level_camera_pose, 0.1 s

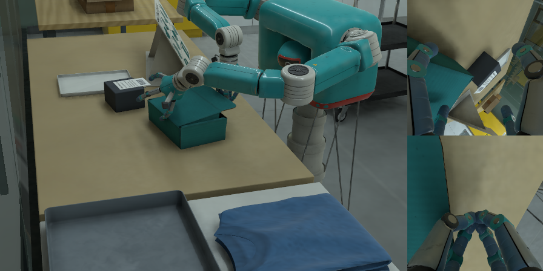R 100 749 1765, 3 100 1, 96 -3 -26, 0, tips 0 -6 123, 5 0 123, 0 6 123, -5 0 123. L -130 710 1664, -58 63 51, -76 -20 -62, 119, tips 0 66 123, 67 0 123, 0 -66 123, -66 0 123. Base. Camera 1629, 1 45 89, 100 -2 0
R525687691503600501596497474000t500500500i500500500m500500500r500500500 L468677666442563551424480438119t500500500i500500500m500500500r500500500 B500500500

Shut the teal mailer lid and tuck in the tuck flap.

R524692691502600500596498473000t500522483i468500473m500468473r531500472 L468678667442563552425482437120t500499500i499500500m500499500
